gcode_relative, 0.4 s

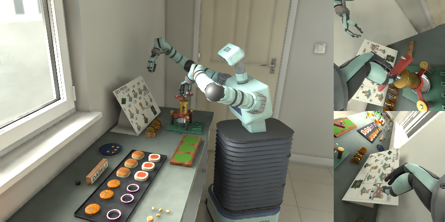R 613 -340 1114, 1 0 -100, 70 71 0, 13, tips 13 27 104, 18 53 105, 3 53 105. L 451 -56 1016, 9 0 -100, -41 91 -4, 15, tips 11 -26 105, 17 -52 106, 3 -53 106. Base. Camera 830 1514 1531, -16 -92 -36, -99 17 1

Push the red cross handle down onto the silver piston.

T1 G91 G1 X0.0 Y0.0 Z0.0 A0.0 B0.0 C0.0 S13.3
T2 G91 G1 X0.3 Y0.6 Z-4.0 A0.1 B0.0 C-0.6 S0.1
T2 M100 (thumb) 1.3 -0.2 -0.1
